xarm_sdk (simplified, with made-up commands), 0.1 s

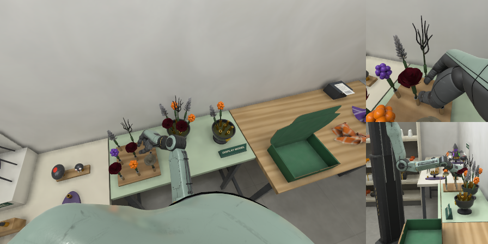R 331 463 137, -50 40 -77, 61 79 2, 11, tips 19 35 148, 21 78 151, 8 53 89, -14 48 79. Base. Head 33 53. Camera 93 41 936, 50 33 -80, 55 -84 0
arm.set_servo_cartesian([331.0, 463.1, 137.3, 178.2, -39.6, 143.8])
arm.set_gripper_position(83)
arm.move_thumb(19.4, 35.0, 148.4)
arm.move_index(20.5, 77.9, 150.6)
arm.move_middle(8.2, 52.7, 89.1)
arm.move_ring(-13.6, 48.2, 79.4)
base.move(0.0, 0.0, 0.0)
head.move(33.1, 53.0)

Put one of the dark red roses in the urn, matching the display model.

arm.set_servo_cartesian([316.4, 475.3, 120.3, 178.3, -39.9, 144.3])
arm.set_gripper_position(77)
arm.move_thumb(19.3, 35.1, 148.4)
arm.move_index(20.5, 76.3, 150.0)
arm.move_middle(8.1, 52.7, 89.3)
arm.move_ring(-13.6, 48.3, 78.7)
base.move(0.3, 0.0, 0.0)
